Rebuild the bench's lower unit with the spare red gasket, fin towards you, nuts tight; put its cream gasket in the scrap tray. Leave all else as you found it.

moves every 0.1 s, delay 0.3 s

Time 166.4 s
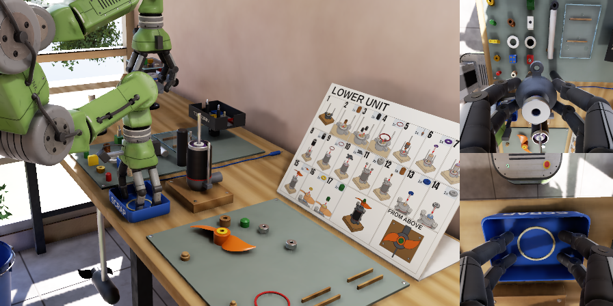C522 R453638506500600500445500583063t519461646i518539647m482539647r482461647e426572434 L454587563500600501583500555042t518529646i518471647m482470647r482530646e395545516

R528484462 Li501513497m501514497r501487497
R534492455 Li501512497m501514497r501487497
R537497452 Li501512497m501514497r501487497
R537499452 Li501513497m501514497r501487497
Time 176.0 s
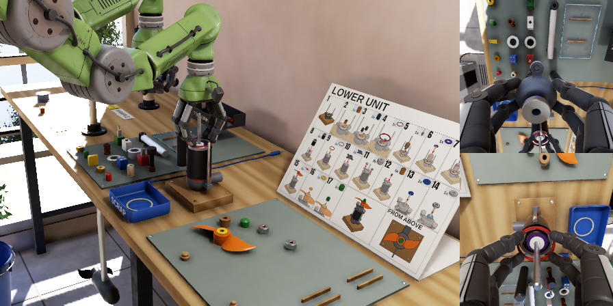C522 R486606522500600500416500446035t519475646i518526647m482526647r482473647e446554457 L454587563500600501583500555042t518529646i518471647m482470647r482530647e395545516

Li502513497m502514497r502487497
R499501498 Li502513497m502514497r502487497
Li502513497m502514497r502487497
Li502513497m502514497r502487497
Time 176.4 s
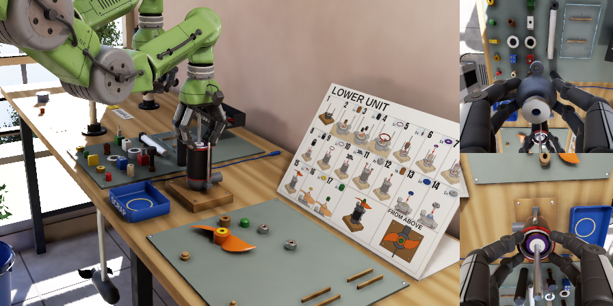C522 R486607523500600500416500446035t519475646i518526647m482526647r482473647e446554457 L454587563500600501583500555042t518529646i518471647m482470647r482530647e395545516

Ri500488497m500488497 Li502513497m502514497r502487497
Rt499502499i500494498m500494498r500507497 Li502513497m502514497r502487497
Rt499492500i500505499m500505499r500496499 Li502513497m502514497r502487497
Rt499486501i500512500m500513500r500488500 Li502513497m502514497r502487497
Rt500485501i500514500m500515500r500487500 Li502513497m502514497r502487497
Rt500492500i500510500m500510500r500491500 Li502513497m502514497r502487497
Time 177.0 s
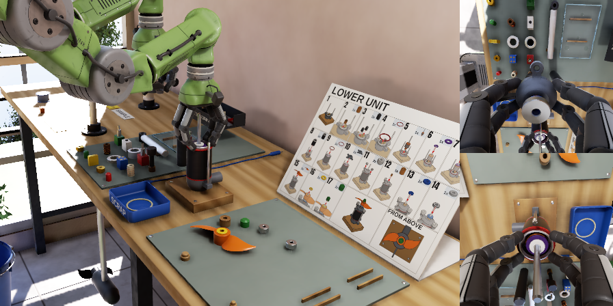C522 R486607522500600500416500446037t519474646i518527646m482526646r482472647e446554457 L454587563500600501583500555042t518529646i518471647m482470647r482530647e395545516

Ri500504500m500504500 Li502513497m502514497r502487497
Li502513497m502514497r502487497
Li502513497m502514497r502487497
R500498499 Li502513497m502514497r502487497
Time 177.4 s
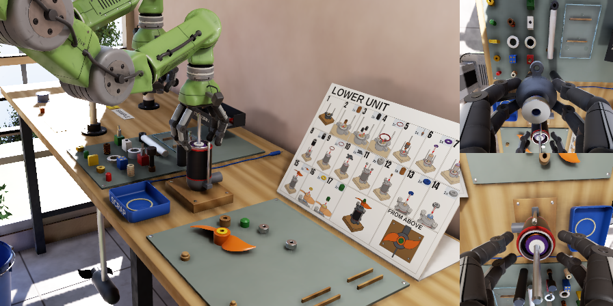C522 R486608522500600500416500446064t518460646i518540646m482540646r482460647e446554457 L454587563500600501583500555042t518529646i518471647m482470647r482530647e395545516

R500497499 Li502513497m502514497r502487497
Li502513497m502514497r502487497
Li502513497m502514497r502487497
R499499498 Li502513497m502514497r502487497
Li502513497m502514497r502487497
R499496498t500503500i500497500m500497500r500503500 Li502513497m502514497r502487497
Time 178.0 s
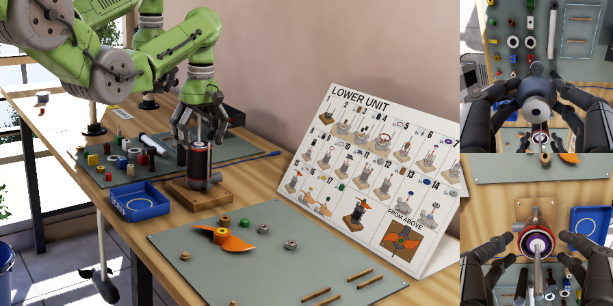C522 R486607523500600500416500446064t518460646i518540646m482540646r482460647e446554457 L454587563500600501583500555042t518529646i518471647m482470647r482530647e395545516

R499483498t500508500i500492500m500492500r500508500 Li502513497m502514497r502487497
R502472496t500512500i500488500m500488500r500512500 Li502513497m502514497r502487497
R514479483t500512500i500488500m500488500r500512500 Li502513497m502514497r502487497
R526497467t500501500i500498500m500498500r500502500 Li502513497m502514497r502487497
R534513457t500505499i500492498m500492498r500508498 Li502513497m502514497r502487497
R537519455t500504500i500496500m500496500r500505500 Li502513497m502514497r502487497
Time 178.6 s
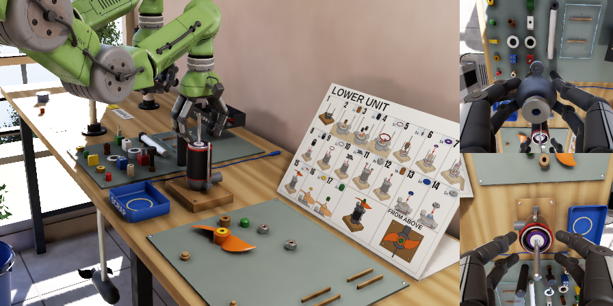C522 R489599520500600501416500446042t518472646i518529647m482529647r482471647e447553456 L454587563500600501583500555042t518529646i518471647m482470647r482530647e395545516

R536522455t500503500i500496500m500496500r500504500 Li502513497m502514497r502487497
R535523455t500505499i500492499m500492499r500508499 Li502513497m502514497r502487497
R536522456t500501500i500499500m500499500r500501500 Li502513497m502514497r502487497
R536521456t500504499i500495499m500495499r500505499 Li502513497m502514497r502487497
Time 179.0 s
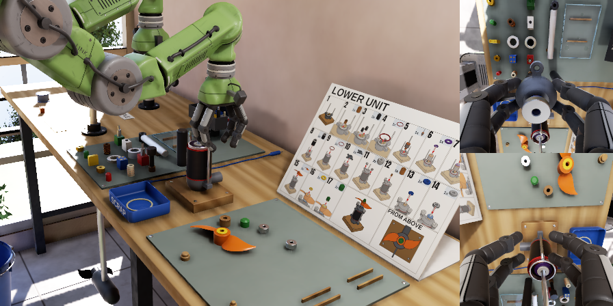C522 R504606503499600501416500446032t518476646i518524646m482524646r482476646e452557447 L454587563500600501583500555042t518529646i518471647m482470647r482530647e395545516

R536522456t500499501i500503501m500503501r500497501 Li502513497m502514497r502487497
R535522456 Li502513497m502514497r502487497
R535523456 Li502513497m502514497r502487497
R533524459500499499500 Li502513497m502514497r502487497
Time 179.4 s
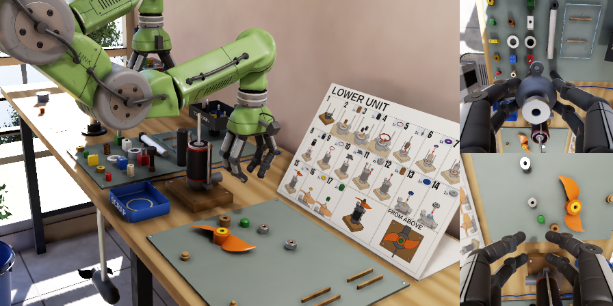C522 R517615487499600500416499446025t518479646i518520646m482520646r482480646e458559439 L454587563500600501583500555042t518529646i518471647m482470647r482530647e395545516

R522527472 Li502513497m502514497r502487497
R510527486 Li502513497m502514497r502487497
R501518496 Li502513497m502514497r502487497
R499506500 Li502513497m502514497r502487497
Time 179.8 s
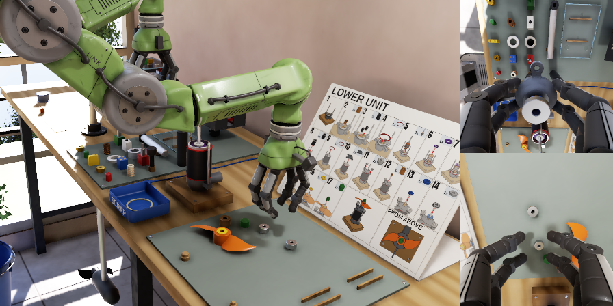C522 R533627470499600501416499445030t518477647i518523646m482523646r482477647e465556433 L454587563500600501583500555042t518529646i518471647m482470647r482530647e395545516

Li502513497m502514497r502487497
Li502513497m502514497r502487497
Li502513497m502514497r502487497
Li502513497m502514497r502487497
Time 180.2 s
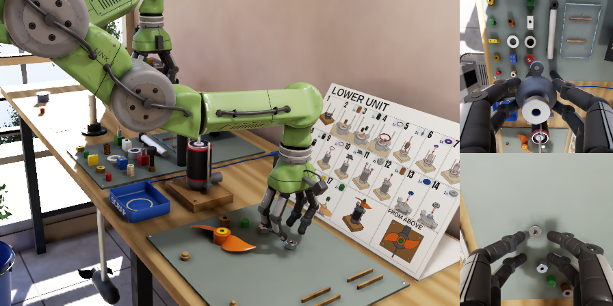C522 R534632469499600500416500445030t518477647i518523646m482523646r482477647e466556433 L454587563500600501583500555042t518529646i518471647m482470647r482530647e395545516

L502498495i502513497m502514497r502487497
L507498488i502513497m502514497r502487497
L514497480i502513497m502514497r502487497
L520497473i502513497m502514497r502487497
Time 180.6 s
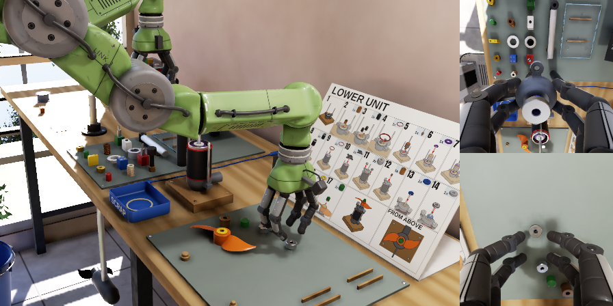C522 R534632469500600500416500445030t518477647i518523646m482523646r482477647e466556433 L455587562500600501583500555042t518529646i518471647m482470647r482530647e395545516

L523497468i502513497m502514497r502487497
L524497465i502513497m502514497r502487497
L525496465i502513497m502514497r502487497
L525496465i502513497m502514497r502487497
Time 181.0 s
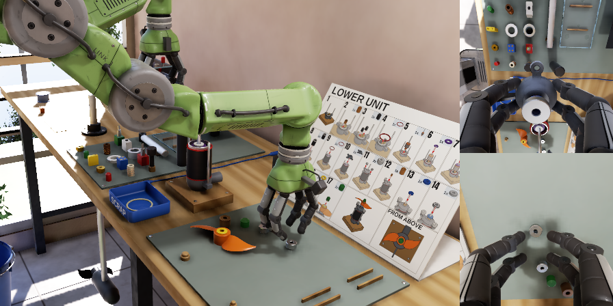C522 R534632469500600500416500445030t518477647i518523646m482523646r482477647e466556433 L462587552500600501583500555042t518529646i518471647m482470647r482530647e399545513

L525497466i502513497m502514497r502487497
L525498466i502513497m502514497r502487497
L524499467499501499500i502513497m502514497r502487497
L523501468i502513497m502514497r502487497
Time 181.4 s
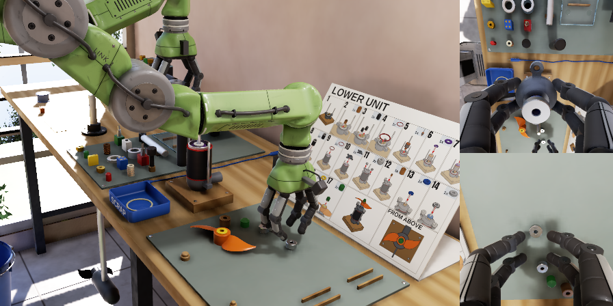C522 R534632469500600500416500445030t518477647i518523646m482523646r482477647e466556433 L475586536500600501583500555042t518529646i518471647m482470647r482530647e405544508

L519503473i502513497m502514497r502487497
L514503480i502513497m502514497r502487497
L507502488i502513497m502514497r502487497
L502500495i502513497m502514497r502487497
